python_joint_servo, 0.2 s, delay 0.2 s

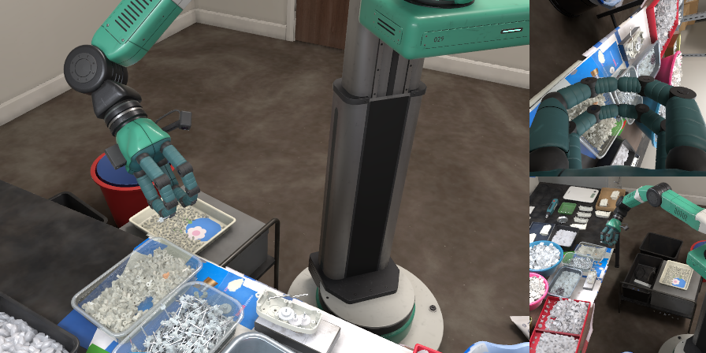R joints 82 80 53 51 78 -126, 326 -540 827, 72 36 -59, 59 12 79, 0, tips 18 -6 130, 18 7 130, -18 7 131, -18 -6 131. Torso joints 831. Camera 916 -596 1311, -77 23 -59, 29 96 0
arm.servo_j([1.436, 1.391, 0.922, 0.891, 1.360, -2.192])
arm.gripper.move(0.000)
arm.move_thumb(0.018, -0.006, 0.130)
arm.move_index(0.018, 0.007, 0.130)
arm.move_middle(-0.018, 0.007, 0.131)
arm.move_ring(-0.018, -0.006, 0.131)
torso.move(0.831)

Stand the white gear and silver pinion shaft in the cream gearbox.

arm.servo_j([1.426, 1.452, 1.177, 1.389, 1.517, -2.090])
arm.move_thumb(0.018, -0.004, 0.129)
arm.move_index(0.018, 0.004, 0.128)
arm.move_middle(-0.018, 0.004, 0.129)
arm.move_ring(-0.018, -0.003, 0.129)
